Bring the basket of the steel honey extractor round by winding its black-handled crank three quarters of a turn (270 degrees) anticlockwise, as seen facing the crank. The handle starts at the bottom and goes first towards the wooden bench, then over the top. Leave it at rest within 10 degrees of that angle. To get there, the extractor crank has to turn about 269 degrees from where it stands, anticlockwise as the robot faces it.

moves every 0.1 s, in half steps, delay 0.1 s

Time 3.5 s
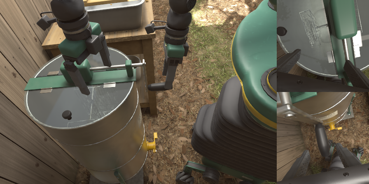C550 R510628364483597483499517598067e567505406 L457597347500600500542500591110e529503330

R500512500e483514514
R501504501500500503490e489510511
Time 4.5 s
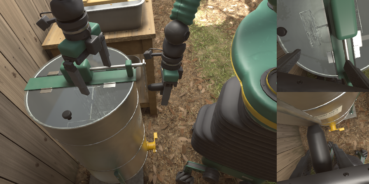C550 R507647361483597483499517598049e555519404 L457597347500600500542500591110e529502330

hold
R504498501500500500460
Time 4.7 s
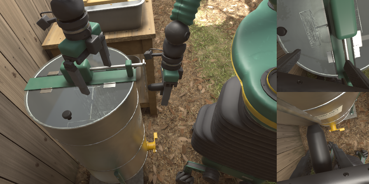C550 R507647361483597482499518598046e555519404 L457597347500600500542500591110e529502330

R503496503500500500460
R503496500500500500468
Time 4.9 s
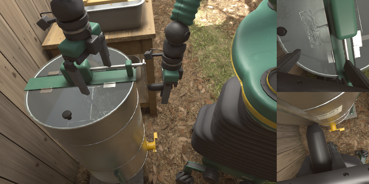C550 R507648361483597482499518598031e555519404 L457597347500600500542500591110e529502330

hold
hold
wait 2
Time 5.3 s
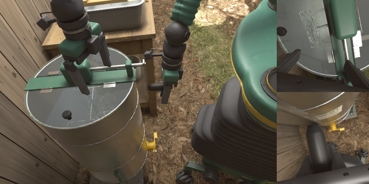C550 R507648361483597482499518598031e555519404 L457597347500600500542500591110e529502330

hold
hold
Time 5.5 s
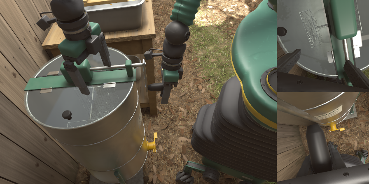C550 R507648361483597482499518598031e555519404 L457597347500600500542500591110e529502330

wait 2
R503494503
R503494508
R503494520499500501500
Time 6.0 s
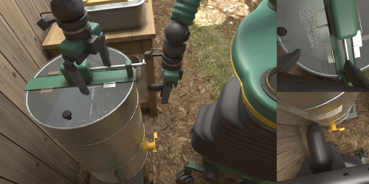C550 R507648361483597482499518598031e555519404 L457597347500600500542500591110e529502330

R502490533
R502484549492500500500 L504496504
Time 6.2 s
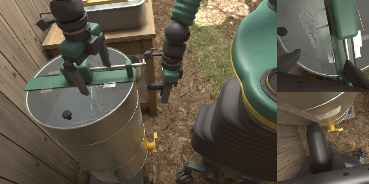C550 R507648363483597484499516599032e555518404 L457597347500600500542500591110e529502330

R501474568489500500500
R501458582487500502500
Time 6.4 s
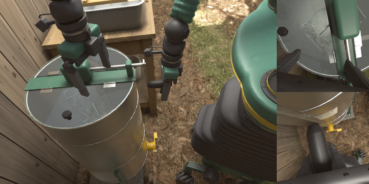C550 R507647366483597484498516599032e556518406 L456597346500600500542500591110e529502330

R501442588486502500500
R501426579486502500500
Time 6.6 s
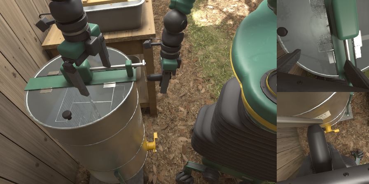C550 R507641377483597481499519598032e559514419 L456597347500600500542500591110e529502330

R502420566489500500500
R503412551489500500500
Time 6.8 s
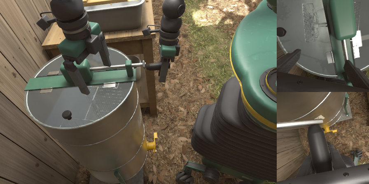C550 R507636383483596479499521598032e561512424 L457597348500600500542500591110e529502330

R503410540489500500500
R503404525489500500500
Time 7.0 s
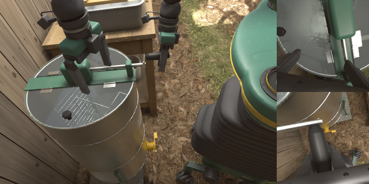C550 R507627388483596476499524597032e567509431 L457597348500600500542500591110e529502330

R503400517490500502500
R503398503489500500500e547480532
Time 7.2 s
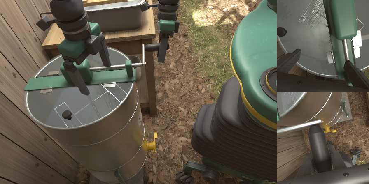C550 R507618390483595474499526597032e573505436 L457597347500600500542500591110e529502330

R504398493489500500500
R503400480
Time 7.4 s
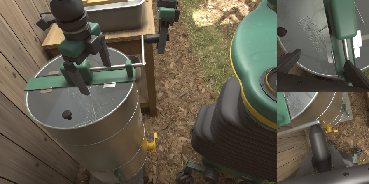C550 R507605389483594471499529596032e580501438 L457597347500600500542500591110e529502330

R503404472490500502500
R504410459487500502500
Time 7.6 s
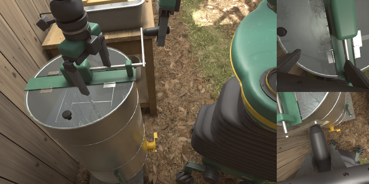C550 R507599387483594471499530596032e582500437 L457597347500600500542500591110e529502330

R504418450489500500500
R504430439489500500500
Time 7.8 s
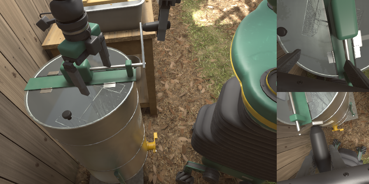C550 R507591383483593468499532595032e585497436 L457597347500600500542500591110e529502330

R505440429490500502500
R503452419487500502500
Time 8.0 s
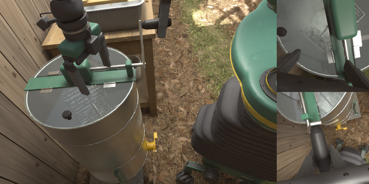C550 R507585377484593467499534594032e585496433 L457597347500600500542500591110e529502330

R505464409487500502500
R505478404487500502500
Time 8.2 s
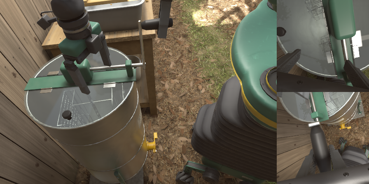C550 R507580367483592464500537593032e584495429 L457597348500600500542500591110e529502330

R505492398489498500500e467514482
R505510398489498500500e460520481
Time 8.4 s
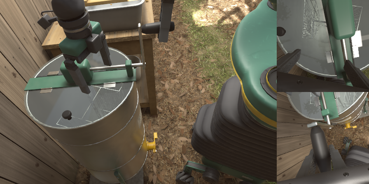C550 R507579361483591462500538592032e583495427 L457597348500600500542500591110e529502330

R505522401490500502500e459520476
R505536409489500500500e457524475
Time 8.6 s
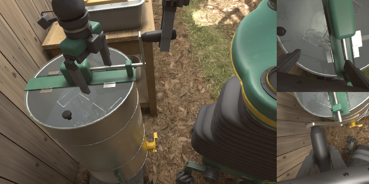C550 R507581351483590459499541591032e579497425 L457597348500600500542500591110e529502330

R505546418489500500500e457526475
R505552429489498500500
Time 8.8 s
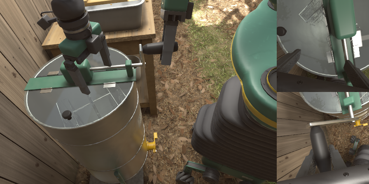C550 R507585343483589458499543590032e576499421 L457597348500600500542500591110e529502330

R505556441492500500500
R504556453489500500500
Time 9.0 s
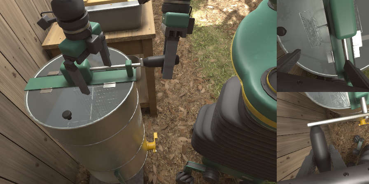C550 R507593335483588456499545589032e570503417 L457597347500600500542500591110e529502330

R504554465
R504548476492500500500
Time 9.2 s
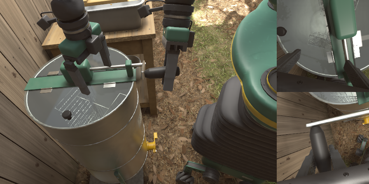C550 R507599331483587454499546589032e567505415 L457597347500600500542500591110e529502330

R504538484492500500500
R504528493
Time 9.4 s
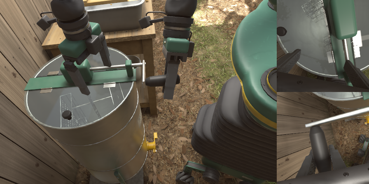C550 R507603330483587453499547588032e565506414 L457597347500600500542500591110e529502330

R504520496493500499500
R504512499
